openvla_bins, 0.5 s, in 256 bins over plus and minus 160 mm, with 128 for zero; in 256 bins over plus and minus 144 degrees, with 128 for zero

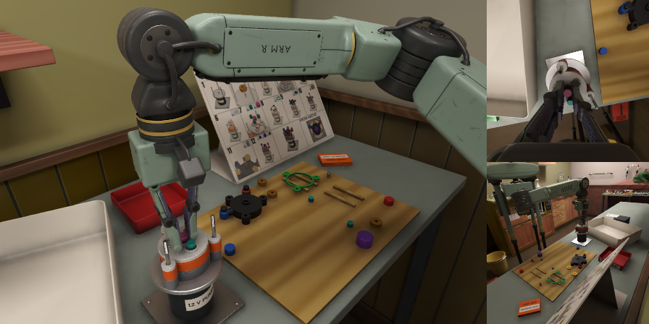R -85 93 463, 3 88 47, 88 -25 41, 13. Base. Camera 1237, -2 -88 -47

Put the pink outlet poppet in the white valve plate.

128 128 128 128 128 128 60 128 128 128
